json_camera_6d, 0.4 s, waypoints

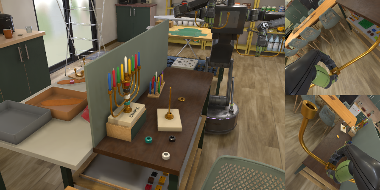R 530 -532 1898, 0 89 45, -27 44 -86, 15, tips 15 31 124, 23 61 125, 6 60 125, -10 43 56, -22 42 51. L 894 -315 1904, -2 90 43, 28 -41 87, 15, tips 14 -32 124, 22 -61 125, 6 -61 125, -10 -42 56, -22 -42 51. Base. Camera 1542, 0 -89 -45
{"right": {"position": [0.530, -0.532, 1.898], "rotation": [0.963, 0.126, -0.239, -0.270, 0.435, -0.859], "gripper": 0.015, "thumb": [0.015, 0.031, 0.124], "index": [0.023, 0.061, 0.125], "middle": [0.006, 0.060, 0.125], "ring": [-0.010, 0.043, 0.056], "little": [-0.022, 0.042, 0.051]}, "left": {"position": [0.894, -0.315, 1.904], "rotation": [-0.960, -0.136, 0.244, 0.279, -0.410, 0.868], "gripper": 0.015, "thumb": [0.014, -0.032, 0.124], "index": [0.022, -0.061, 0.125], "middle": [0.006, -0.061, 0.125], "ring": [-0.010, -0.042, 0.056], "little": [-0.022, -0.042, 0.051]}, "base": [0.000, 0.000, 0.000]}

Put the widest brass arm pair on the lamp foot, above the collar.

{"right": {"position": [0.530, -0.533, 1.898], "rotation": [0.963, 0.125, -0.239, -0.270, 0.435, -0.859], "gripper": 0.000, "thumb": [0.018, 0.063, 0.110], "index": [0.022, 0.045, 0.119], "middle": [0.005, 0.044, 0.117], "ring": [-0.010, 0.043, 0.056], "little": [-0.022, 0.042, 0.051]}, "left": {"position": [0.894, -0.317, 1.904], "rotation": [-0.960, -0.136, 0.244, 0.278, -0.410, 0.869], "gripper": 0.000, "thumb": [0.018, -0.063, 0.110], "index": [0.020, -0.041, 0.117], "middle": [0.005, -0.047, 0.118], "ring": [-0.010, -0.043, 0.056], "little": [-0.021, -0.041, 0.051]}, "base": [0.029, 0.048, -0.036]}
